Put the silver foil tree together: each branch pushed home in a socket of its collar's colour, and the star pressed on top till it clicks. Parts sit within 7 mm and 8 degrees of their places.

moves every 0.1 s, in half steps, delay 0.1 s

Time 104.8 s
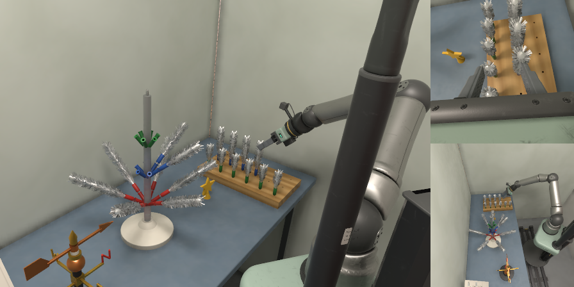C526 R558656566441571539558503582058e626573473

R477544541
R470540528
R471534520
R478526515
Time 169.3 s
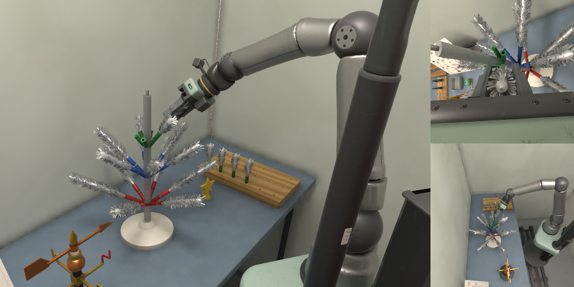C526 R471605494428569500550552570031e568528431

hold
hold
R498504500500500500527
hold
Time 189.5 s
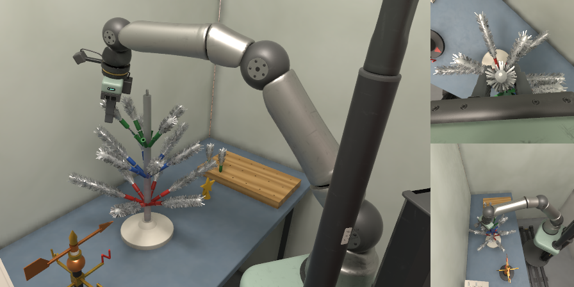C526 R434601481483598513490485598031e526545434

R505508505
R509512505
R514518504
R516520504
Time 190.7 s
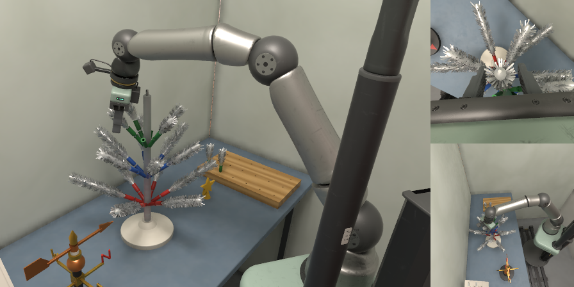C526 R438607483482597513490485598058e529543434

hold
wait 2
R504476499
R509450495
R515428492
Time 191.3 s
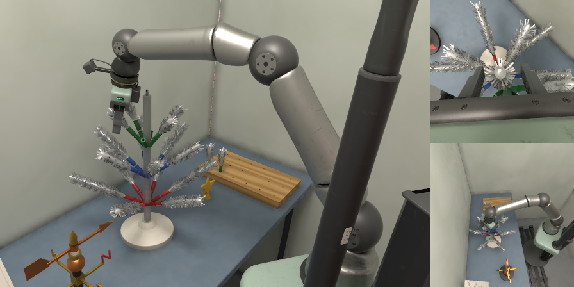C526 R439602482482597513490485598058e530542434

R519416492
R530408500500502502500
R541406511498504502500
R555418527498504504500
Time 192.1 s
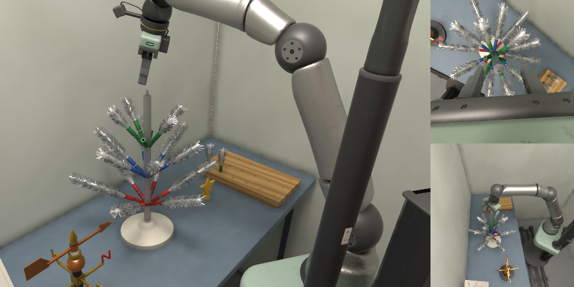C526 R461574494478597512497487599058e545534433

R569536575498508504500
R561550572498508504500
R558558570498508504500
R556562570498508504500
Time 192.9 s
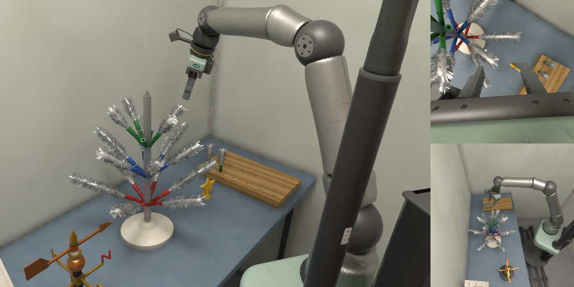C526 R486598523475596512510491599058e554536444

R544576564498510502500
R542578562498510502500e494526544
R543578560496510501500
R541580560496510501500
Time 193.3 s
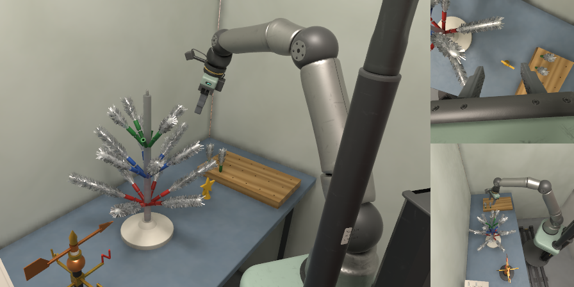C526 R497617539474596511518494598058e553541454

R540582562498510500500
R539582559498510500500
R539580559496510501500
R539582559496510499500
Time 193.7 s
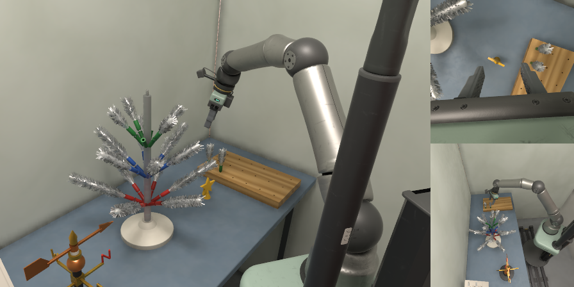C526 R505633551474596510525497597058e554551467

R537584557498510500500
R535586555498510500500
R535586557498508500500
R533586557498506500500
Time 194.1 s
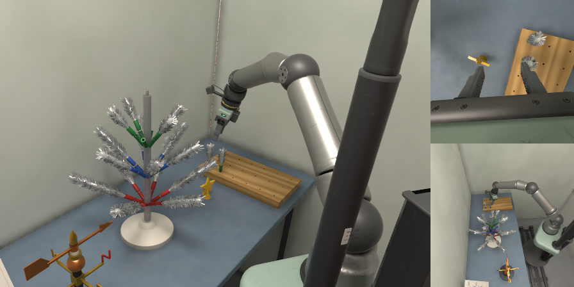C526 R514654565475596509533499595058e555565479

R530584552498504500500
R522578545
R514572536502502500500
R501564520
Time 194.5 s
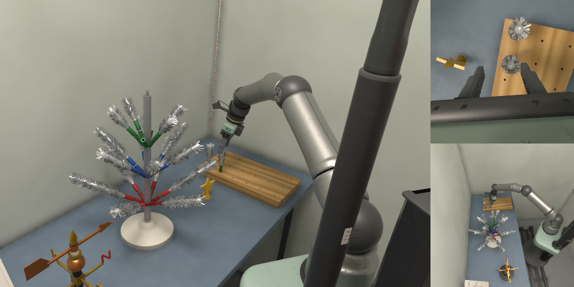C526 R519672575476597509535500594058e556582489

R491556509
R487546504
R492536503
R496518501
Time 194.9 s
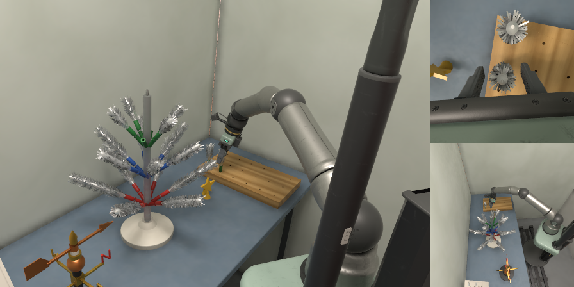C526 R518682577476597509535500594058e555589492

R498504502
hold
hold
R500500498500500500470
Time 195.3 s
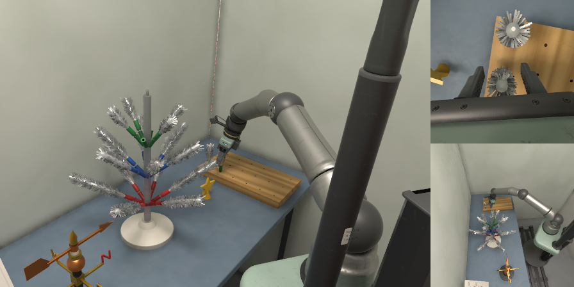C526 R517683577476597509535500594058e555590492

hold
R500500500
hold
hold
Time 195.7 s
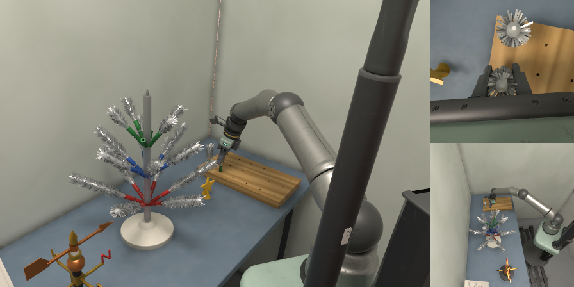C526 R517683577476596509535500594030e555590492

R500500500500500500497
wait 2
R500478500
R500454500
R500432498
R499422494
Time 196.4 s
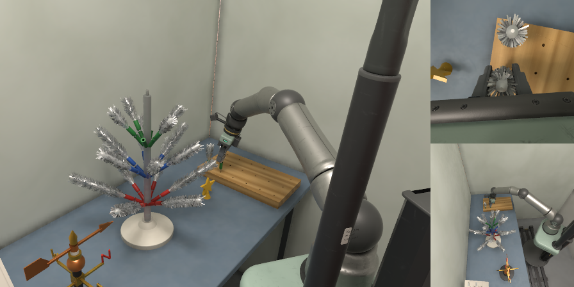C526 R517674577475596510535500594030e555585490

R498410484e495442473
R498404471500500498500
R497402463502500496500
R495404459505500495500
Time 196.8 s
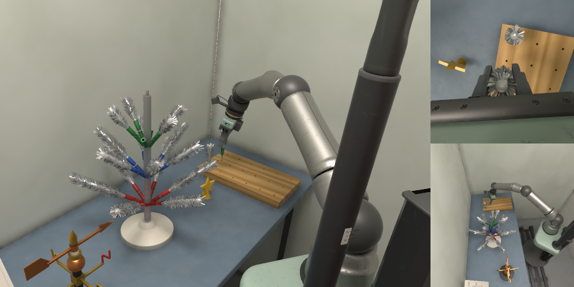C526 R517656572476597510535499594030e554569482

R494406455507500493500
R492408451509498491500
R493410447511498489500
R491412446511498489500
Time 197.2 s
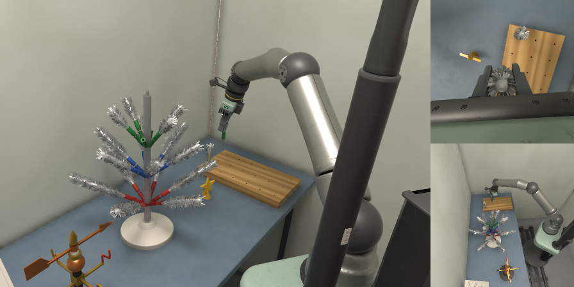C526 R515633560483597518534489593030e553552467

R489414444511498489500
R487416442511496491500
R486418438511496491500
R484420435511494491500
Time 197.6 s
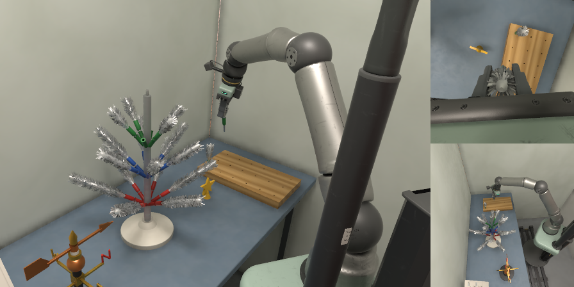C526 R512614547489596527530478593030e554539450

R480422435511494491500
R480422435511494493500
R477426430511494493500
R475428428511492493500
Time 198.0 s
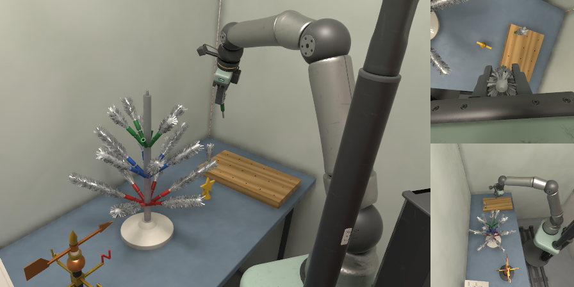C526 R508597532492593535524468591030e557531434

R471430428511492493500
R469434427511492493500
R465440425511490495500
R462444422509488495500
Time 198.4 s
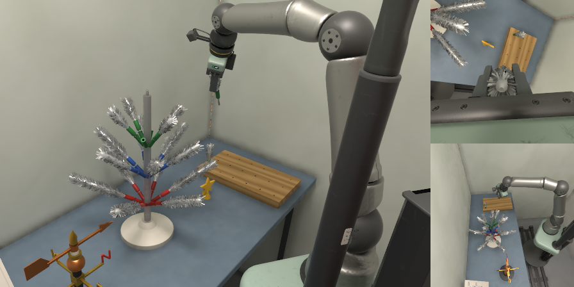C526 R500582516494590543516459590030e562526421

R458448420509488495500
R452456419511488495500
R448464419511488495500
R442472418508486497500
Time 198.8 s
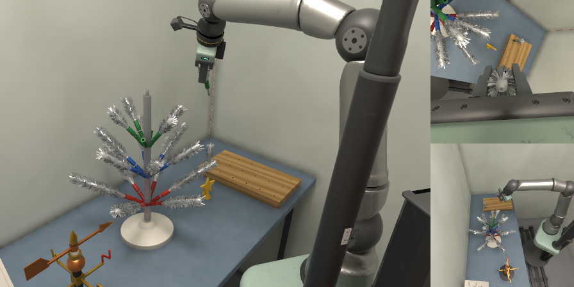C526 R492573500493587548508452587030e566525414

R436486419508486497500
R434498419510486497500
R429510424508486497500
R429522428506486499500
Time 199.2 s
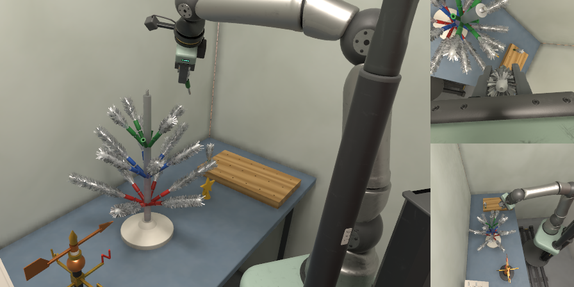C526 R475570480489583554496445583030e564525411

R428538436506488499500
R429550442504492499500
R431558453
R440562462
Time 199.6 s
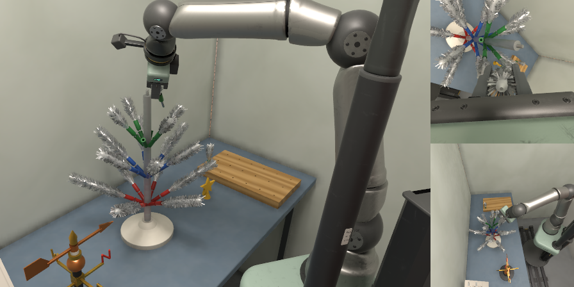C526 R459581468487582556490443581030e555527413

R453562474
R465560487
R481554506
R494544515
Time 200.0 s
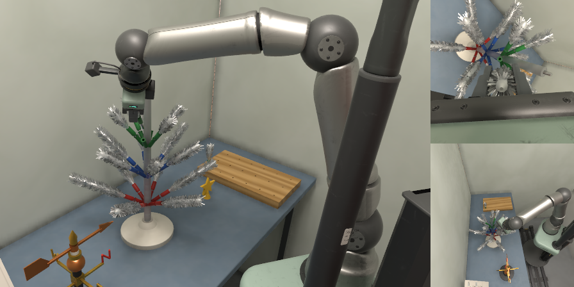C526 R452593464487582556490443581030e547529415

R502532518e492502499
R502524516
R501512508
hold
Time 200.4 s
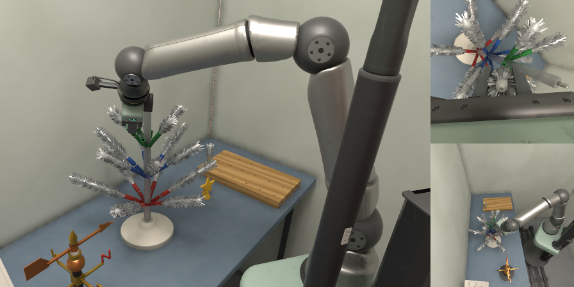C526 R452600468486582556490443581030e545530415

hold
hold
R502500502500498502500
R503502506
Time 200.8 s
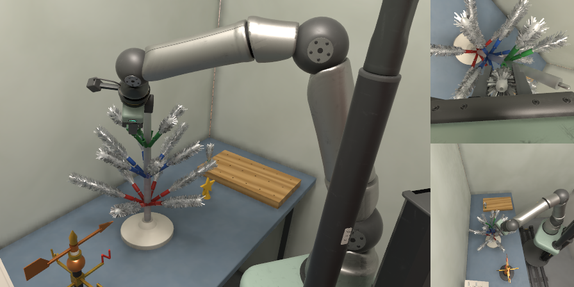C526 R452600468485582556490443581030e546530415

R503508508
R501514510
R502518512
R502520514
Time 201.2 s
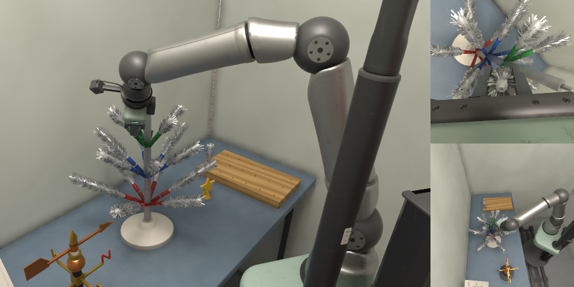C526 R452602470485582556490443581030e545530416

R502520514
R502518512
R503510506
hold
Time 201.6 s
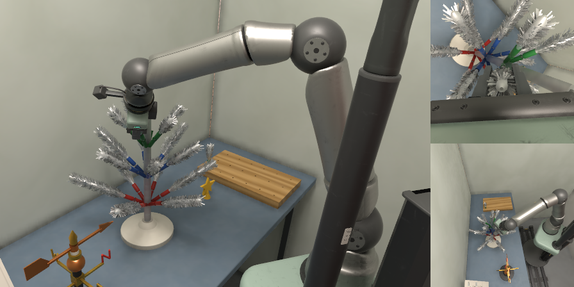C526 R453606473485582556490443581030e545530417

R500502502
hold
R500502502500500500528
hold
hold
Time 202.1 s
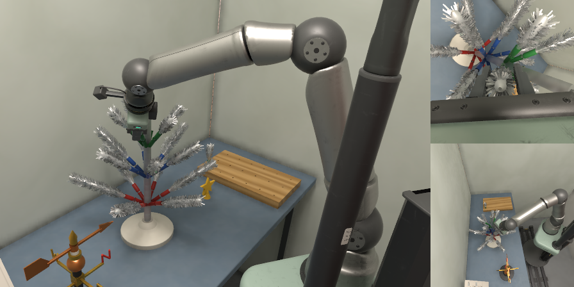C526 R453606473485582556490443581058e545530417

hold
hold
hold
R504480486
R510462473
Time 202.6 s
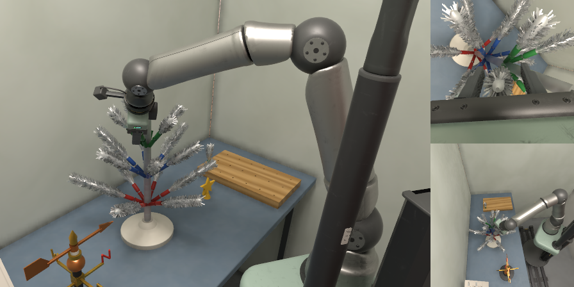C526 R454603471485582556490443581058e545530416

R527450465
R545448465
R568448476
R586454491498502500500
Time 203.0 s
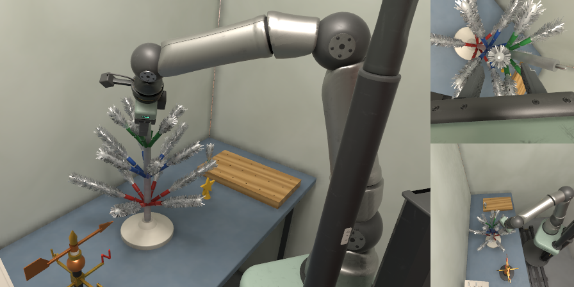C526 R465592465485582556490443581058e558526411

R595468512496506501500
R593480532494512503500
R582496549487518506500
R571510562485522510500
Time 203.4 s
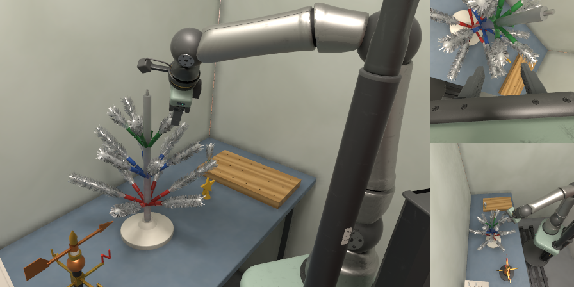C526 R483588471486584552499447585058e573523406

R560520570484522514500
R551528573484520514500
R544536578484518516500
R538542582484516518500
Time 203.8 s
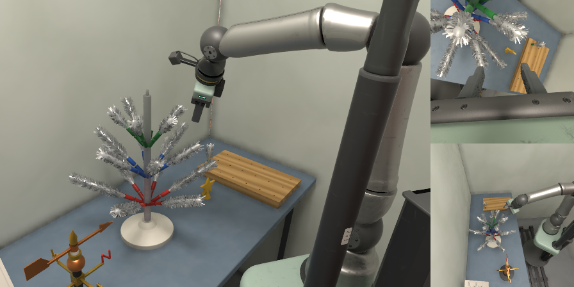C526 R495594487484588544518459589058e574523408

R532546583486514518500
R526548582488512519500
R521550583487510521500
R520552583489508523500
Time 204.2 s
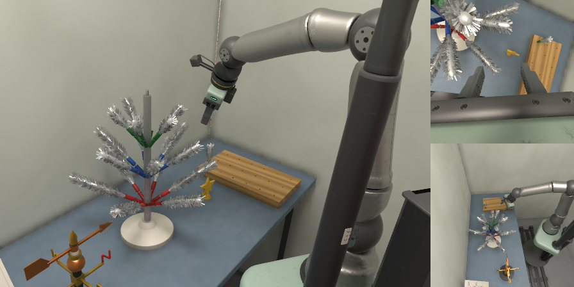C526 R501605505474590536532473591058e568524416

R516556581491506523500
R514556580491504523500
R512556580493500525500
R510558580494498528500
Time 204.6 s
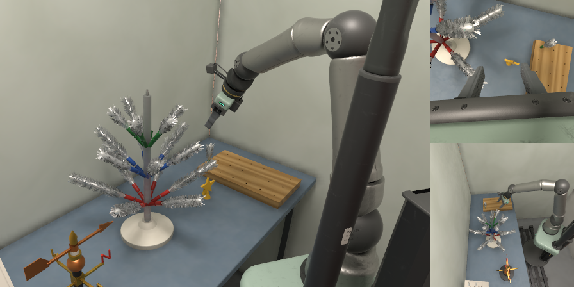C526 R505618524460586531538486591058e562529431

R506558577496496530500
R504560575496494530500
R504560575498494528500e510548596
R502560575499494524500e512556596
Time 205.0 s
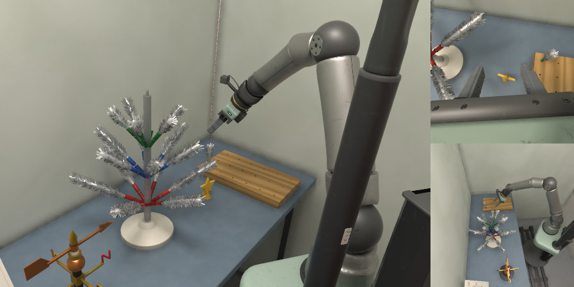C526 R507633543440575526537497593058e563538452

R501564573500494518500e512562592
R506568575500496512500
R504570575
R502570575
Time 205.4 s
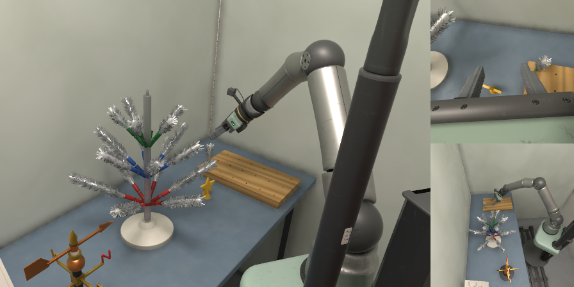C526 R508648560434571525535500594058e565553472

R502572575
R503574573
R501574569
R499572566
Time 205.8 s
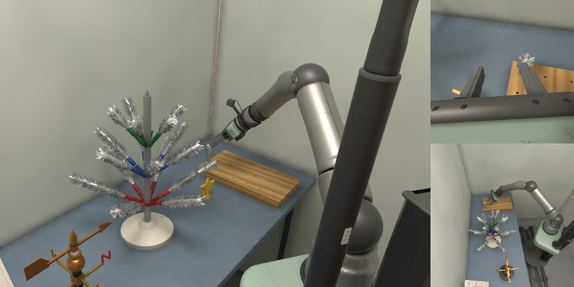C526 R509664576434571525535500594058e564572486

R495566558
R486560545
R474548529
R465540518
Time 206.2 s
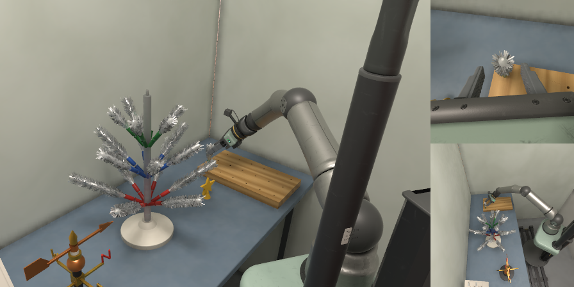C526 R506677586434571525535500594058e562590493

R466532510
R473526507
R485514504
hold
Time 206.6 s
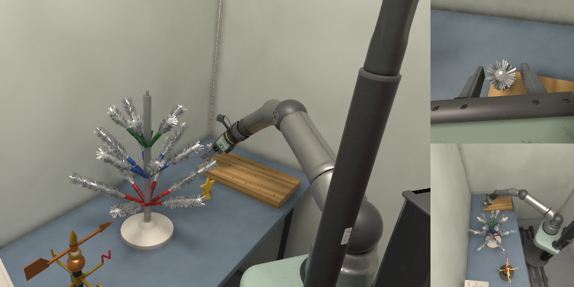C526 R502681587434571525535500594058e559597495

hold
R500500500500500500470
hold
hold
hold
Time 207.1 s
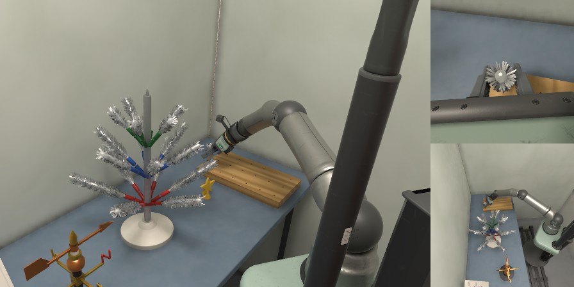C526 R502681587434571525535500594030e559597495

hold
R500500500500500500497
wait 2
R500478500
R500454500
R501436494e494454485
R500428486e495440479
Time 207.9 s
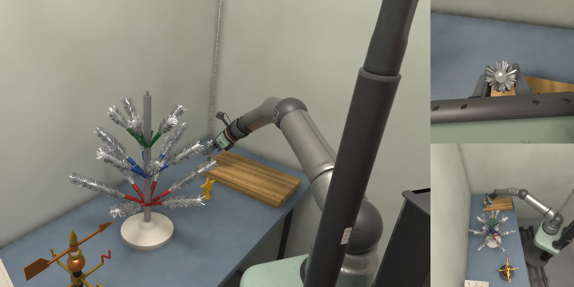C526 R502673587434571525535500594030e558591493

R494418469496500501500e498426471
R488414452492498503500e498420466
R479418441485498506500e497426463
R472422436481498508500
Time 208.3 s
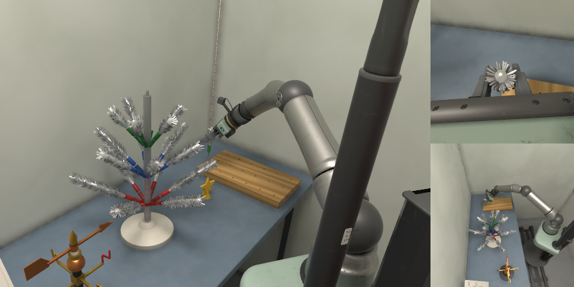C526 R499654577432570520535506594030e558574486

R466426435479496507500
R460428432479496507500
R456430432479496507500
R452432431479496505500
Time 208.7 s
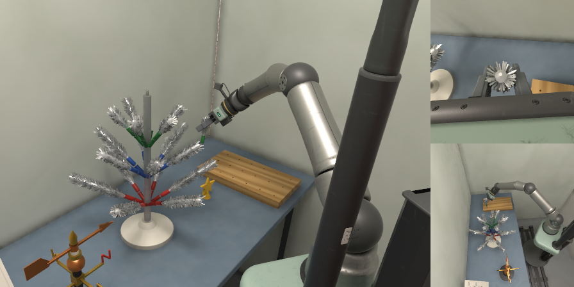C526 R491638562427568508532523592030e556562478

R450434431479496505500
R450436431479494505500
R450436431481494506500
R450436431481494506500
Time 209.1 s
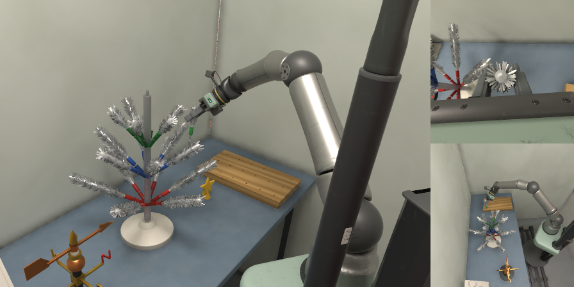C526 R479624547424565496527538588030e554554470

R450436431481494506500
R450436433481492506500
R450436431481492506500
R452436431483492504500
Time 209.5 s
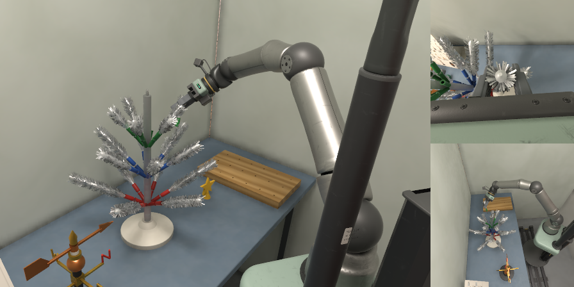C526 R469611534423561484522549584030e552549464

R456436434485492504500e486482468
R464440439488494502500
R471446446492496501500
R478456451496498501500
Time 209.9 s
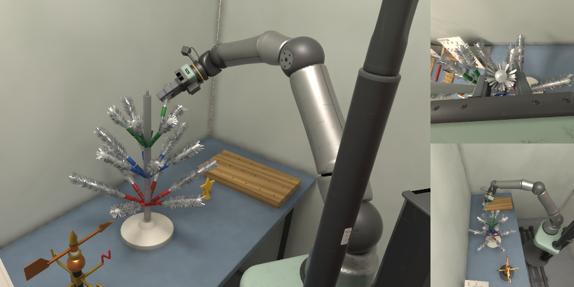C526 R460596518422557474517559579030e550544457

R485484460
R492510469
R495522477
R496520481
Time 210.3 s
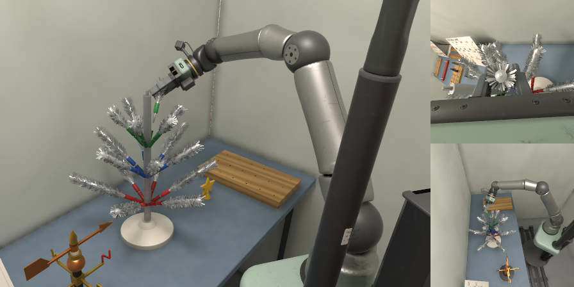C526 R457595511422557474516559579030e551541452

R499512490
hold
hold
R500502500
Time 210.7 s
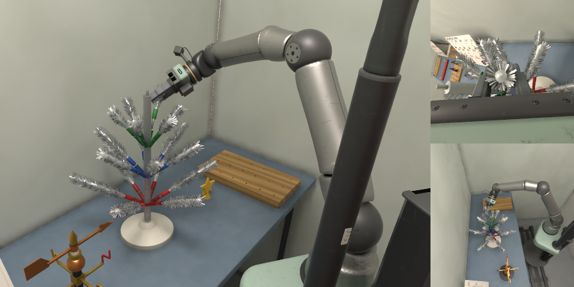C526 R457597509422557474516559579030e551541452

hold
hold
R500502498498500500500
R501506494
R499510492
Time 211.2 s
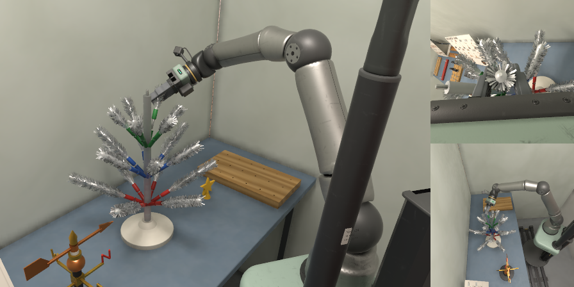C526 R457598509422557473516560578030e551541452

R497512490
R498516488
R498520486
R496520485
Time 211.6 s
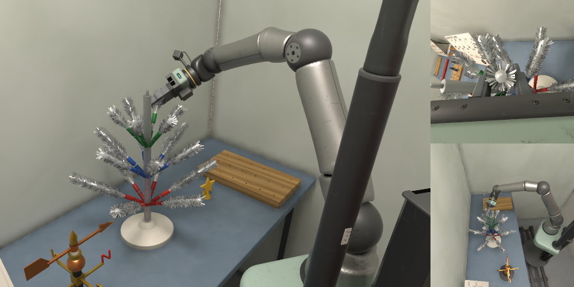C526 R457602506422557473516560578030e551540451

R498518488
R499510492
hold
hold
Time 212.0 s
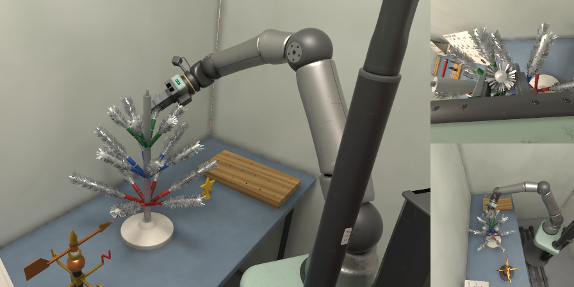C526 R456604505422556473516560578030e551540451

R498504498500498500528
hold
hold
hold
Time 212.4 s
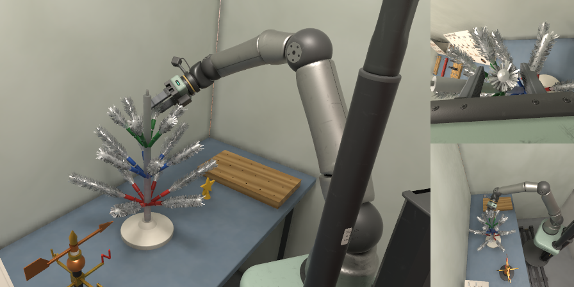C526 R456604504422556473516560579058e551540451

hold
hold
R517488506
R536474515500500500497
R553464525
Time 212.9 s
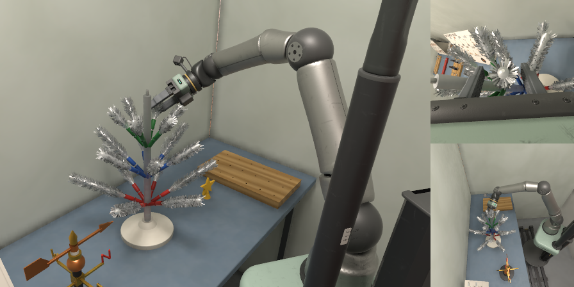C526 R462600506422556473516560579055e553539450

R560466536502496500500
R562482554508488501500
R560502568512480502500
R554524569516474502500
